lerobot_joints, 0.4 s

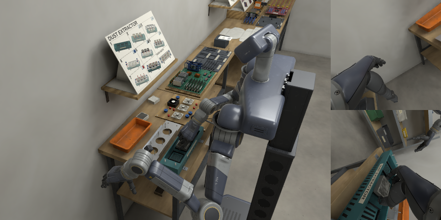R joints 49 38 -105 124 28 -63 -24, 335 28 44, 44 2 -90, -1 100 2, 38, tips 14 10 124, 15 81 125, 7 45 62, -10 43 56, -22 42 51. L joints 89 54 -54 101 61 -89 -10, 416 467 153, 0 0 -100, -100 0 0, 96, tips 15 12 123, 21 -106 124, 4 -106 125, -13 -107 122, -28 -104 102. Torso joints 550. Base. Camera -69 1030 1064, 36 -72 -59, -90 -45 -1
{"right_j1.pos": 48.7, "right_j2.pos": 38.4, "right_j3.pos": -105.3, "right_j4.pos": 123.5, "right_j5.pos": 28.3, "right_j6.pos": -63.1, "right_j7.pos": -24.4, "right_grip.pos": 40, "right_thumb_x.pos": 13.5, "right_thumb_y.pos": 9.9, "right_thumb_z.pos": 124.1, "right_index_x.pos": 14.6, "right_index_y.pos": 80.7, "right_index_z.pos": 125.3, "right_middle_x.pos": 6.7, "right_middle_y.pos": 45.0, "right_middle_z.pos": 62.3, "right_ring_x.pos": -9.7, "right_ring_y.pos": 43.1, "right_ring_z.pos": 55.7, "right_little_x.pos": -22.1, "right_little_y.pos": 41.8, "right_little_z.pos": 51.1, "left_j1.pos": 89.4, "left_j2.pos": 54.1, "left_j3.pos": -53.8, "left_j4.pos": 101.2, "left_j5.pos": 60.9, "left_j6.pos": -89.4, "left_j7.pos": -9.9, "left_grip.pos": 100, "left_thumb_x.pos": 15.1, "left_thumb_y.pos": 12.0, "left_thumb_z.pos": 123.1, "left_index_x.pos": 21.1, "left_index_y.pos": -105.7, "left_index_z.pos": 124.2, "left_middle_x.pos": 4.0, "left_middle_y.pos": -106.2, "left_middle_z.pos": 125.3, "left_ring_x.pos": -12.5, "left_ring_y.pos": -106.9, "left_ring_z.pos": 121.5, "left_little_x.pos": -28.1, "left_little_y.pos": -104.4, "left_little_z.pos": 102.2, "t1.pos": 550.1, "forward.pos": 0.0, "left.pos": 0.0, "turn_left.pos": 0.0}

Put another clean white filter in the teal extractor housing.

{"right_j1.pos": 47.3, "right_j2.pos": 42.4, "right_j3.pos": -97.9, "right_j4.pos": 124.7, "right_j5.pos": 36.2, "right_j6.pos": -65.6, "right_j7.pos": -26.5, "right_grip.pos": 55, "right_thumb_x.pos": 14.5, "right_thumb_y.pos": -0.1, "right_thumb_z.pos": 124.1, "right_index_x.pos": 14.6, "right_index_y.pos": 92.9, "right_index_z.pos": 125.3, "right_middle_x.pos": 6.7, "right_middle_y.pos": 44.6, "right_middle_z.pos": 69.2, "right_ring_x.pos": -9.7, "right_ring_y.pos": 40.9, "right_ring_z.pos": 60.1, "right_little_x.pos": -22.1, "right_little_y.pos": 40.8, "right_little_z.pos": 54.5, "left_j1.pos": 89.4, "left_j2.pos": 54.1, "left_j3.pos": -53.8, "left_j4.pos": 101.2, "left_j5.pos": 60.9, "left_j6.pos": -89.4, "left_j7.pos": -9.8, "left_grip.pos": 100, "left_thumb_x.pos": 15.1, "left_thumb_y.pos": 12.0, "left_thumb_z.pos": 123.1, "left_index_x.pos": 21.1, "left_index_y.pos": -105.7, "left_index_z.pos": 124.2, "left_middle_x.pos": 4.0, "left_middle_y.pos": -106.2, "left_middle_z.pos": 125.3, "left_ring_x.pos": -12.5, "left_ring_y.pos": -106.9, "left_ring_z.pos": 121.5, "left_little_x.pos": -28.1, "left_little_y.pos": -104.4, "left_little_z.pos": 102.2, "t1.pos": 550.2, "forward.pos": -0.1, "left.pos": 0.0, "turn_left.pos": 0.0}
